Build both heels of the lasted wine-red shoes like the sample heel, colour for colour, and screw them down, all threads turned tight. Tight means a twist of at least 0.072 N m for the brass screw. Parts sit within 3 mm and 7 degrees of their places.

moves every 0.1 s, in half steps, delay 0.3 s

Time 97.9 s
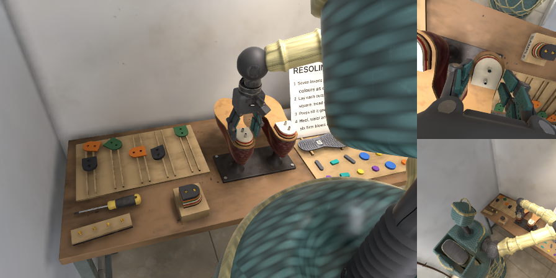C542 R532656431500600500404500472064e645558416

R470466526
R453482543
R436494558500498500500e432494527
R425498567e422500531
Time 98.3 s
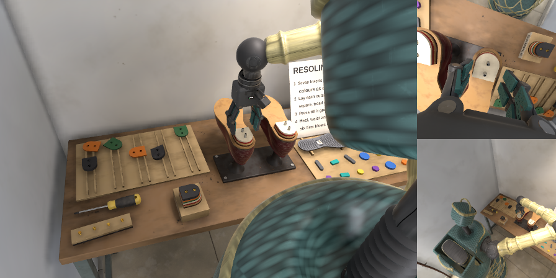C542 R531649433500600500404500472064e645556415

R423500569e418502530
R421500571e416506528
R423500571e416508526
R423502571e416512524
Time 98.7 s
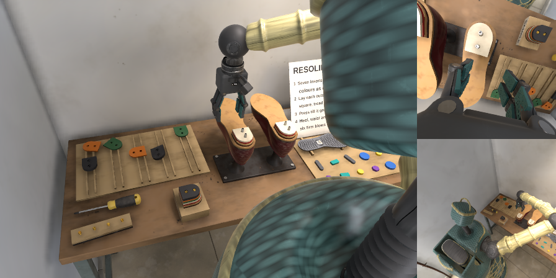C542 R518647444500600499404500472064e631554421

R423506571e416516522
R425520569502498500500e414526522
R432540561e420536523
R440560554e428544521
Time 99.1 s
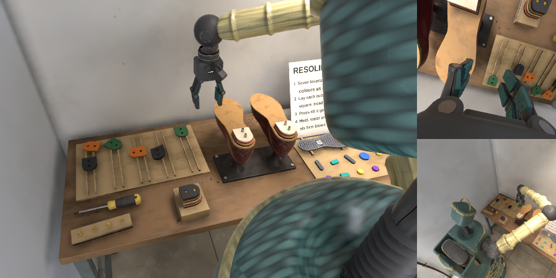C542 R501647460500600499404500472064e612556427

R455580543e441550520
R468594532e455556519
R476598522e463552516
R483598517502498502500e467550514
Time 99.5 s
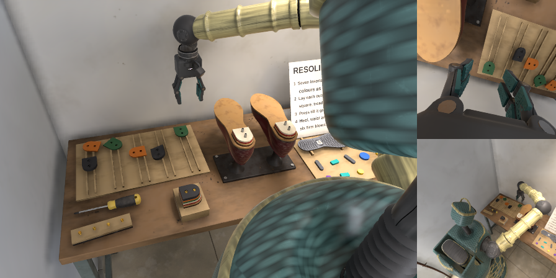C542 R485655473501600499404500471064e593563432

R487592513e473550512
R491582509e479546511
R494566504e485536507
R498550502e492528505
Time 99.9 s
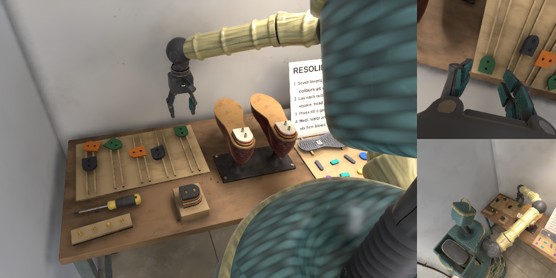C542 R479676479500600499405500470064e583575435

R500534500502500500500e496520504
R502520500
R500508500
R500502500
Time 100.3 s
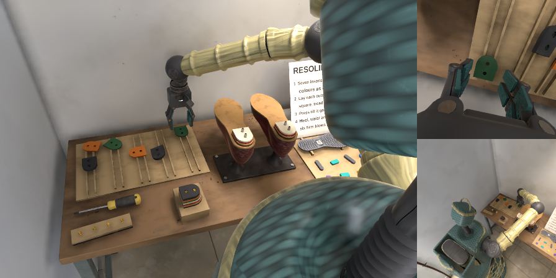C542 R478691480500600499405500470064e579584437

hold
hold
R500504498
R502508498500498500500
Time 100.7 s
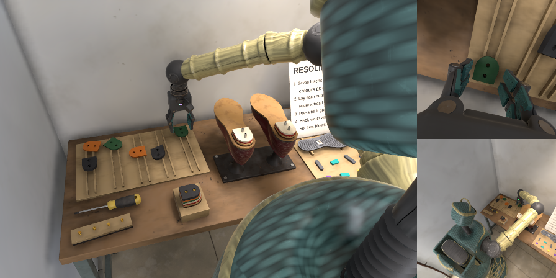C542 R478694481500600500405500470064e579586437

R502514500
R500518500
R500516500
R500510500
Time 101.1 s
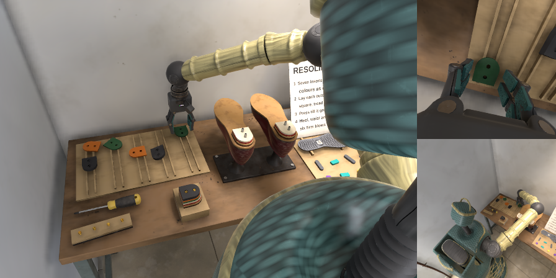C542 R478695480500600500405500469064e579586437

R500504498
hold
hold
R498500500500500500484
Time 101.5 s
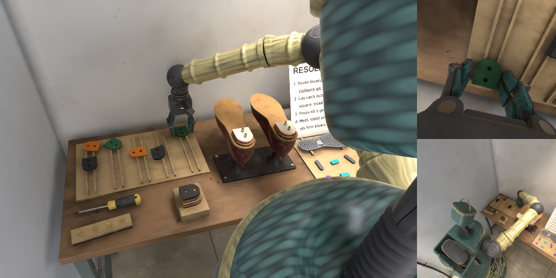C542 R478698481500600500405500469064e578588438

hold
hold
R500500500500500500493
R500498500
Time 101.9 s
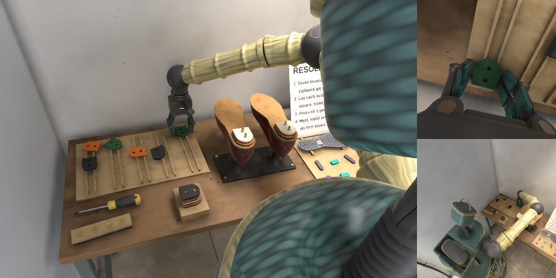C542 R478698480500600500405500469056e578588438

R500490500
R500476498500500500504
R500454498e512478497
R500432500e514468495
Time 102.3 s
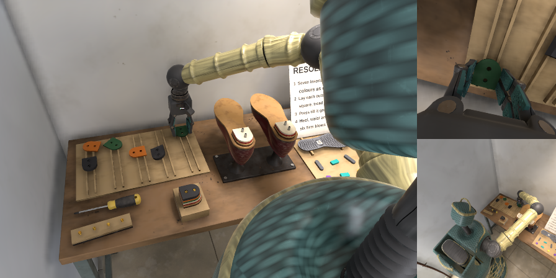C542 R478698481500600500405500469052e578588438

R500412500e515456491
R500400498e517450489
R500394498e515448487
R502392498e515450487
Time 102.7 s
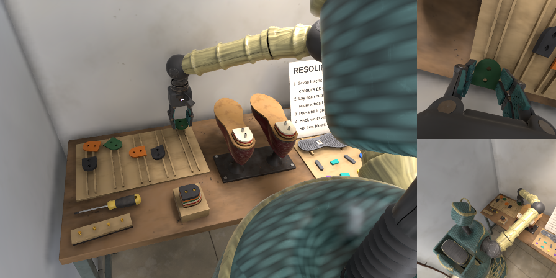C542 R478686481500600500405500469052e580582437

R514398495e527450486
R533404490500502500500e543448485
R557422482e565452482
R578444473e583464484
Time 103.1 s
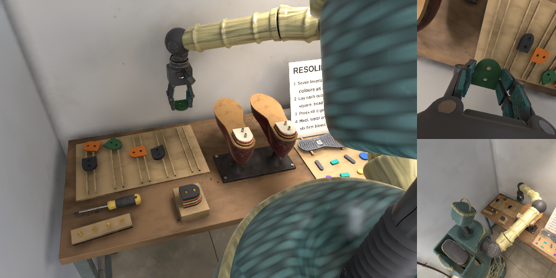C542 R479663480500600500405500469052e584571434

R592472470e595478484
R600490469e601486483
R604500467498502498500e604494479
R604504469e600498477
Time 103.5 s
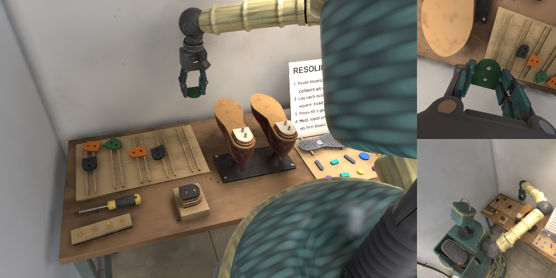C542 R493648476499600501405499470052e599561430

R602504467e600504475
R602504467
R604506467
R602504467e601516463
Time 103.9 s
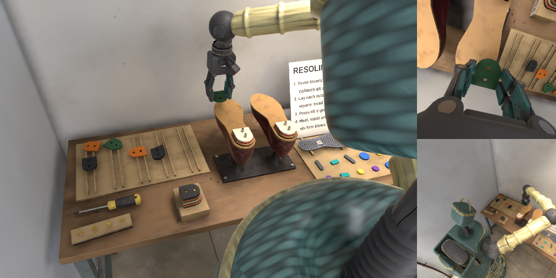C542 R515647469499600501404500471052e622559426

R602506467498502500500e599524461
R600506469e597526457
R592504470e589528456
R580504473e577528459
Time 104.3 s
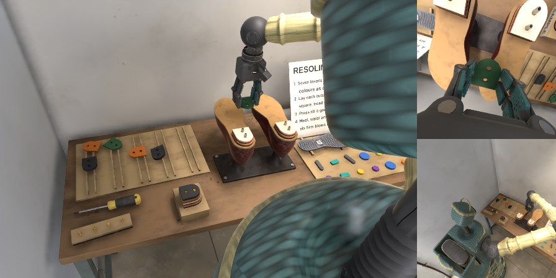C542 R538648462499600501404500471052e644561418

R566504478e560526466
R551504483e546522473
R535502490
R520502493
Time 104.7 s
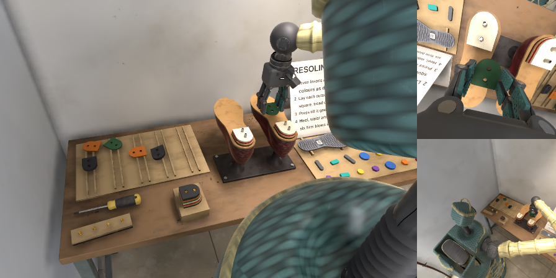C542 R558649456499600500404499471052e665567409

R508500497
hold
hold
hold
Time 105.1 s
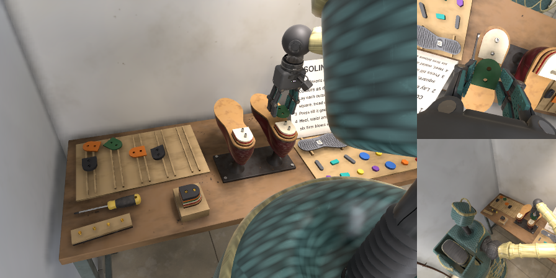C542 R565649455499600500404499472052e673571404

R501500488
R506498476
R511498461
R511498451
R511498455
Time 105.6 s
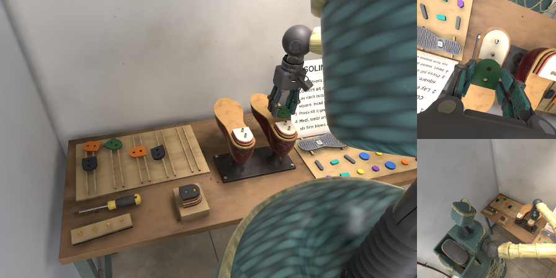C542 R565649454500600500404500472052e673571403

R508502464e519516487
R503508478
R501514490
R500514498
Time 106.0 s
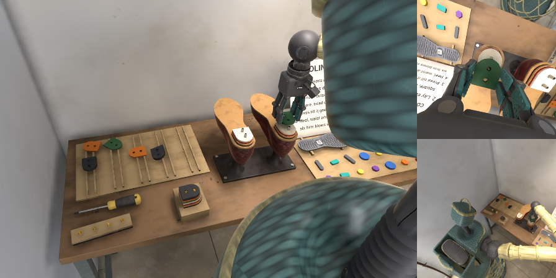C542 R568649444499600501404500472052e679573399

R500510500500502500500
R498504500
R498502500
hold
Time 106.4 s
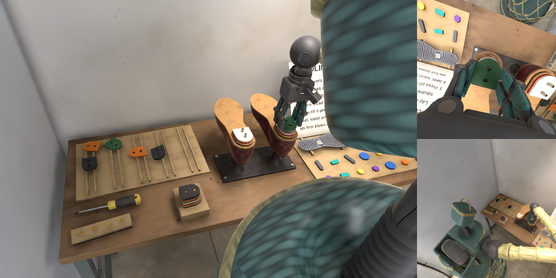C542 R568652442500600500404500472052e680575399

hold
R500504498
R500508498
R500510500
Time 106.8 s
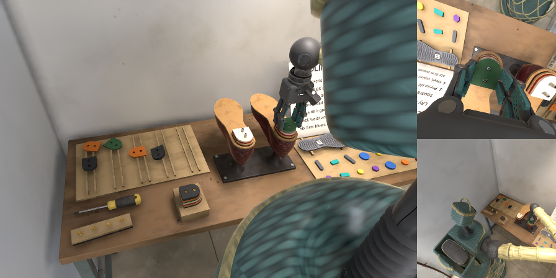C542 R568652442500600500404500472052e680575399

R500508500500500500510
hold
hold
hold
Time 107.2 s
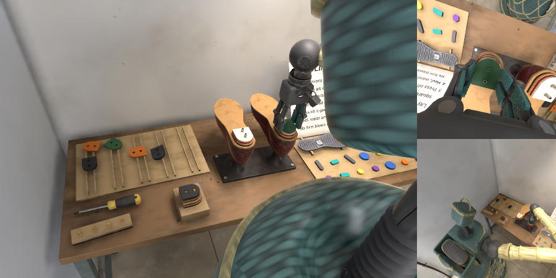C542 R569654442499600500404500472052e680575399

hold
R498490500
R496478500
R488466499500498498500
R474460500500496498500
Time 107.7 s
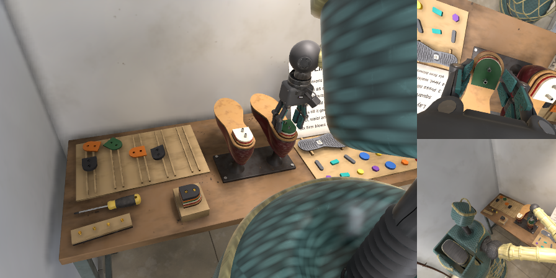C542 R569655442499600500404499472062e680575399

R450472505500494500500e456468527
R427488509500492500500e435464542
R409498512500488500500e416458550
R397498513500486500500e404458554
